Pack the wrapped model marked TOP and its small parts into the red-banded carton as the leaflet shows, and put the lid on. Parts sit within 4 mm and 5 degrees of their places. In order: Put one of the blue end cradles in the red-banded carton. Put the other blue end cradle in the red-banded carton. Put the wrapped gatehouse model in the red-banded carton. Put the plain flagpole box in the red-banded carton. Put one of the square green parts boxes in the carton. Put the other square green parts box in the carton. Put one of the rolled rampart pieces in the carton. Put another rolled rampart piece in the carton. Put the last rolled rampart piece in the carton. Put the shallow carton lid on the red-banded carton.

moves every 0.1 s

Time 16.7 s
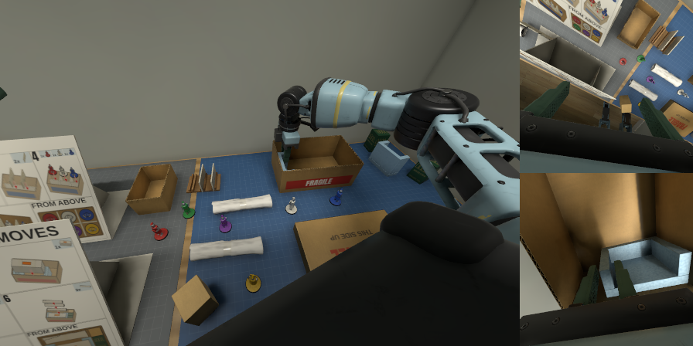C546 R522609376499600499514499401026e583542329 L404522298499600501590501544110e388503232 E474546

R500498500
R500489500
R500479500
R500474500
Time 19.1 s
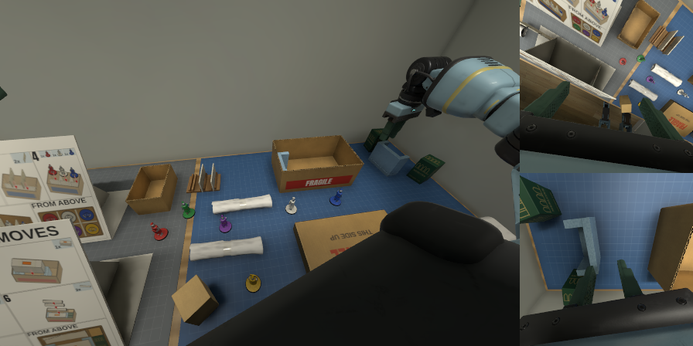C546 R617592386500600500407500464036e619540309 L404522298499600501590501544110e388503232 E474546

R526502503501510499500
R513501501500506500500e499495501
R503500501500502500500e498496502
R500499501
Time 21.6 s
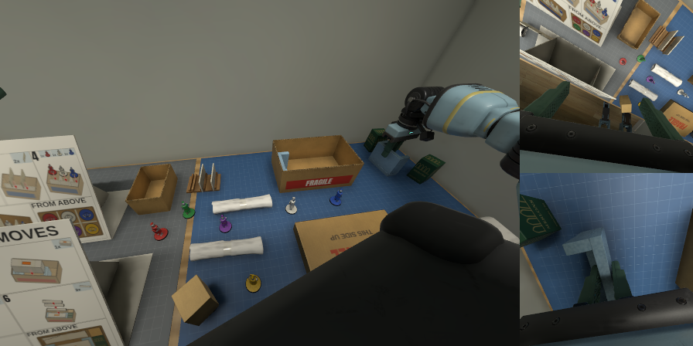C546 R623610383500600500404500472016e622544306 L404522298499600501590501544110e388503232 E474546

R500500500500500500494
R500500500500500500494
R500500500500500500495
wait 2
R500487500
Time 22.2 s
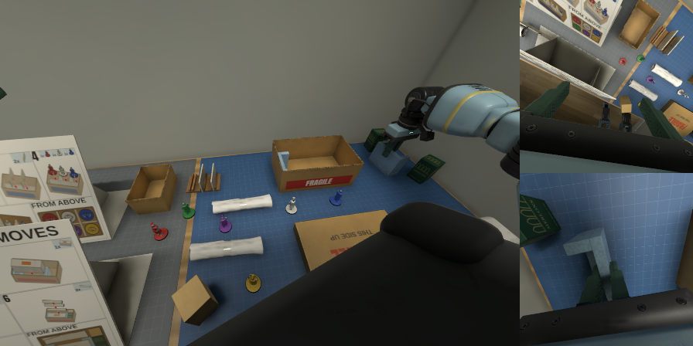C546 R623610383500600500404500472013e622544306 L404522298499600501590501544110e388503232 E474546

R500473500
R499459500
R498450499500499500500
R495448498500493500500
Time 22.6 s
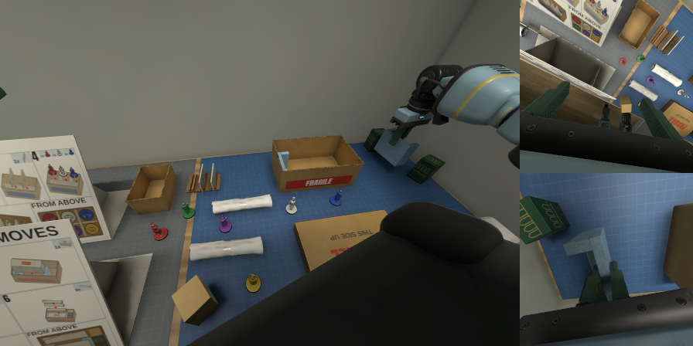C546 R623593383500600501404500471013e623540305 L404522298499600501590501544110e388503232 E474546

R490452498499484500500
R482469497499473500500
R476487496500465500500e501494498 Le500500500
R475497495500462500500
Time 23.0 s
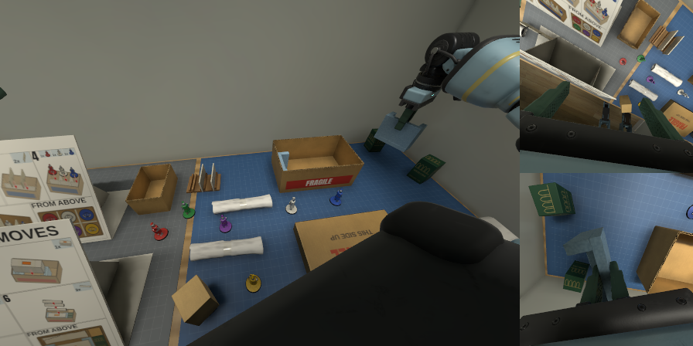C546 R617579382500600500418500443013e623537305 L404522298499600501590501544110e388503232 E474546

R475499494500461500500
R474501494499461500500
R474500495499461500500
R474500495500461501500
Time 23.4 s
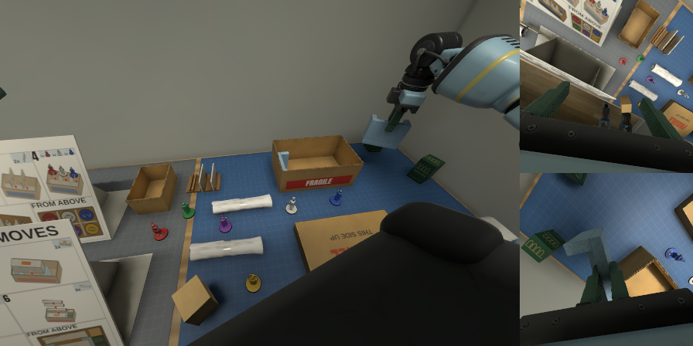C546 R604578379501600500471500404013e623537305 L404522298499600501590501544110e388503232 E474546

R474500495500461501500
R475500495499461500500
R475499495499461500500
R474499495500461500500e497497504
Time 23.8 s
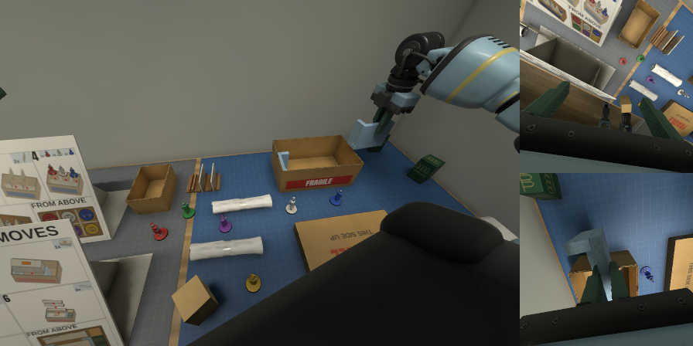C546 R593578377500600500531500405013e622537306 L404522298499600501590501544110e388503232 E474546

R474500495500461500500e497496504
R475500495500461500500e496497505
R475500495500461501500e495499506
R474499495500461501500e494498506
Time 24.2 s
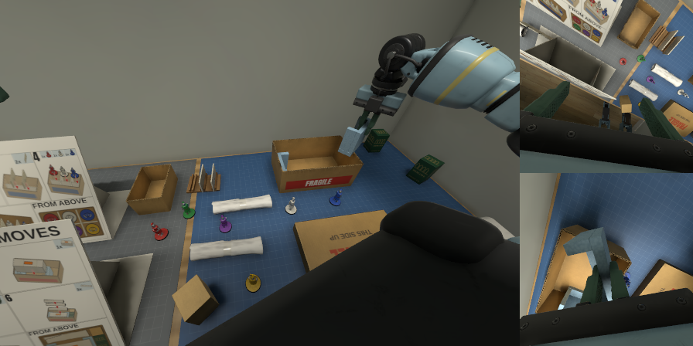C546 R581579374500600500580500440013e620537308 L404523298499600500590501544110e388503232 E474546

R475499495500461500500e493497507
R475500495499462500500e493498507
R476500495499464500500e492498508
R481499496500470500500e494498506
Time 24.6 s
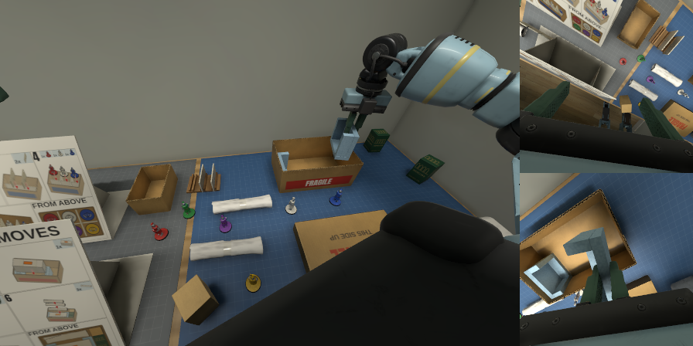C546 R570578372500600500600500493013e617535311 L404523298499600500590501544110e388503232 E474546

R486499497500478500500e496498504
R493500498500489500500e497500501
Re499500500
hold
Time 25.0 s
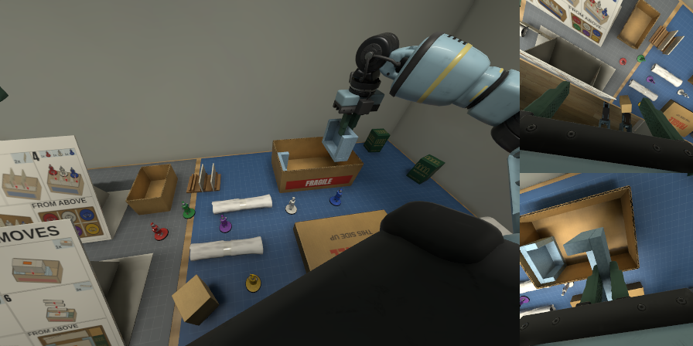C546 R567578371500600500599500514013e616535312 L404522298499600500590501544110e388503232 E474546

hold
R501509502
R501518505500500501500
R501524504
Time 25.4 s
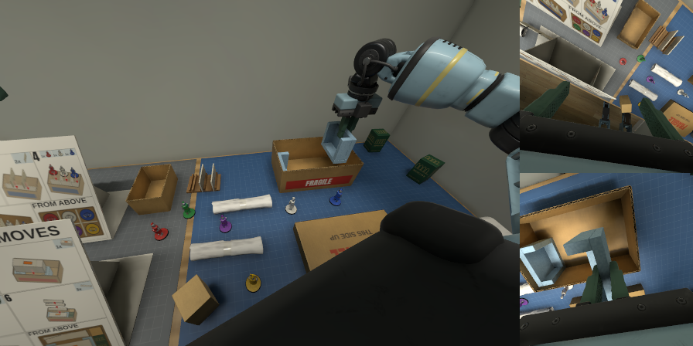C546 R567582372500600500599500514013e616536312 L404522298499600501590501544110e388503232 E474546

R501526500
R500530498
R500533498
R500532499
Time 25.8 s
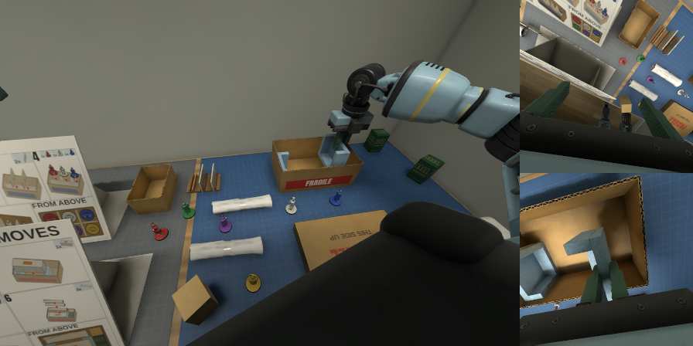C546 R567593372500600500599500514013e616540312 L404522298499600501590501544110e388503232 E474546

R500528499
R500522499
R500516499
R500514500e500500500
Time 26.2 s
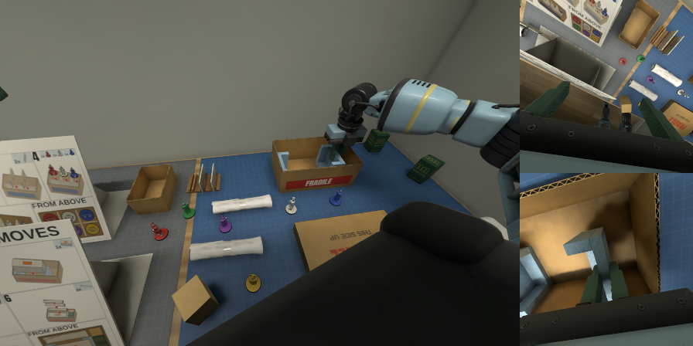C546 R567606371499600500599501514013e617543312 L404522298499600501590501544110e388503232 E474546

R500513500
R500507500
hold
hold
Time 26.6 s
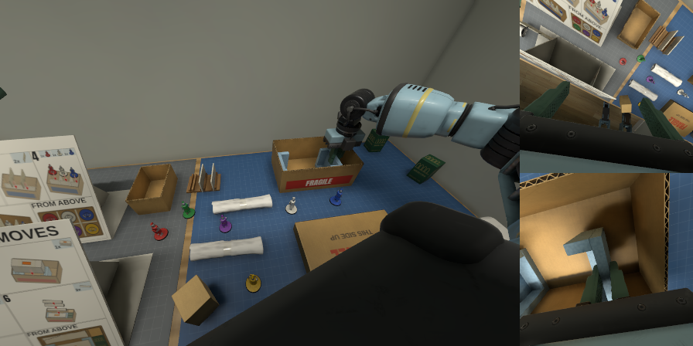C546 R567609371499600500599501514013e616542312 L404522298499600501590501544110e388503232 E474546

R500500500500500499513
hold
hold
R500500500
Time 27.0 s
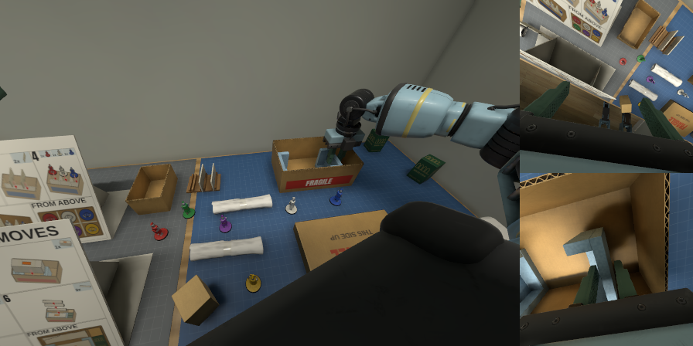C546 R567609371500600500599500514026e616542312 L404522298499600501590501544110e388503232 E474546

R500498500
R500490500
R500480500
R500475499
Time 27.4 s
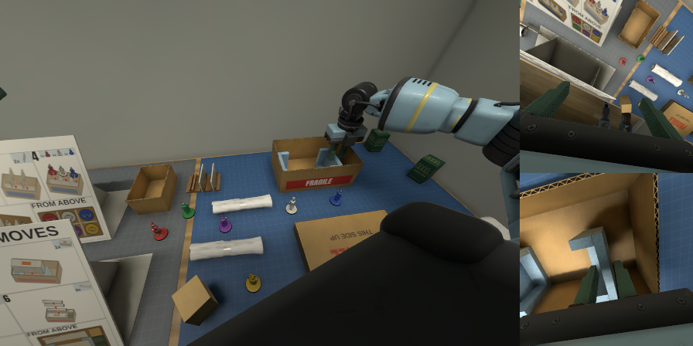C546 R567604371500600500599500514026e617541312 L404522298499600501590501544110e388503232 E474546

R500472500
R500469500
R502467498500501500507
R513474486500509500500
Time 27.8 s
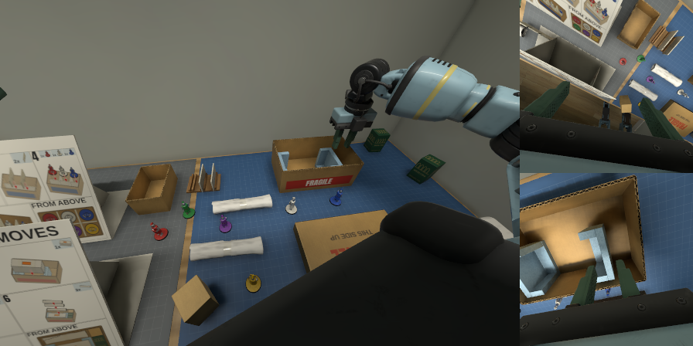C546 R568589370500600501599500512033e617539311 L404522298499600501590501544110e388503232 E474546

R526483473499517500511
R534494466499521500500
R537503462500523500509
R537506462500524500500
